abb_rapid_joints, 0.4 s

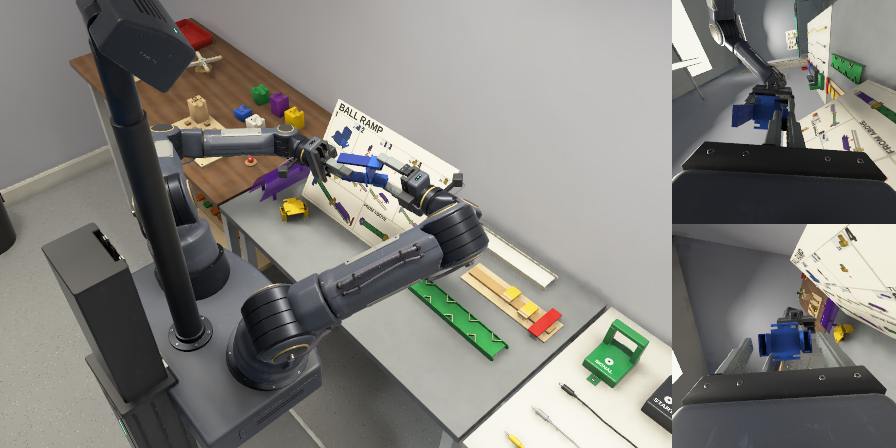R joints 16 57 22 84 56 66 126, 530 21 1075, -6 100 -3, 23 -2 -97, 92. L joints 66 86 76 95 -8 51 -21, 493 113 1032, 12 -99 5, 23 -2 -97, 7. Torso joints 579. Base. Camera -272 -768 2015, 45 55 -70, 77 -64 -1
T_ROB_R: MoveAbsJ [15.9,57.5,21.9,84.0,55.9,65.9,125.8], vmax, fine, tool0;
T_ROB_R: g_MoveTo 92.1;
T_ROB_L: MoveAbsJ [65.7,86.5,75.9,95.5,-8.2,51.4,-20.9], vmax, fine, tool0;
T_ROB_L: g_MoveTo 6.7;
Set_torso [579.4];
Set_base [0.0,0.0,0.0];

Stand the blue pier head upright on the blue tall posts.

T_ROB_R: MoveAbsJ [15.4,57.7,22.2,85.1,56.6,64.5,124.9], vmax, fine, tool0;
T_ROB_R: g_MoveTo 52.1;
T_ROB_L: MoveAbsJ [65.6,86.5,75.9,95.3,-8.2,51.4,-20.9], vmax, fine, tool0;
T_ROB_L: g_MoveTo 0.0;
